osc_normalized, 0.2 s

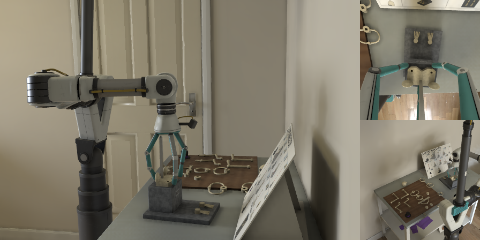R 519 -434 112, 3 0 -100, -45 -89 -1, 76, tips 0 -44 200, 38 23 200, -39 23 199. Camera 897 -1583 485, -28 95 -16, 96 28 -3

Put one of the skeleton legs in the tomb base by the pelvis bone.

[0.001, -0.005, 0.131, 0.000, 0.000, 0.000, 0.13, 0.000, 0.000, 0.000, 0.000, 0.000, 0.000, 0.000, 0.000, 0.000]
